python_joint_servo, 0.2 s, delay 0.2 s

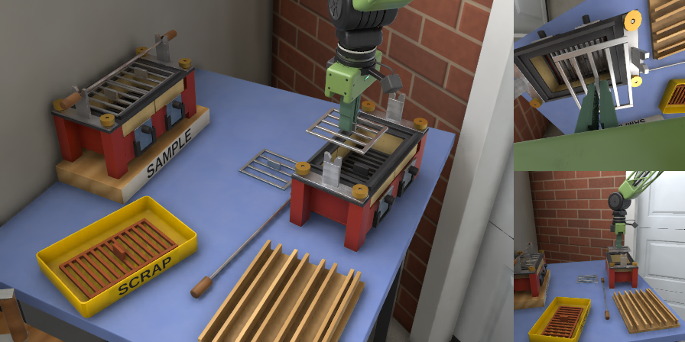R joints 5 36 95 0 49 -40, 874 -69 187, 0 0 -100, -57 82 0, 5. Torso joints 560. Base. Camera 66 416 797, 74 -29 -60, -35 -93 1
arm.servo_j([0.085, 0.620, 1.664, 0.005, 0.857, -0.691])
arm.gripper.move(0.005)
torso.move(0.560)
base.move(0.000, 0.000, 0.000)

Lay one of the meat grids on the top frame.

arm.servo_j([0.102, 0.657, 1.713, 0.000, 0.772, -0.705])
arm.gripper.move(0.000)
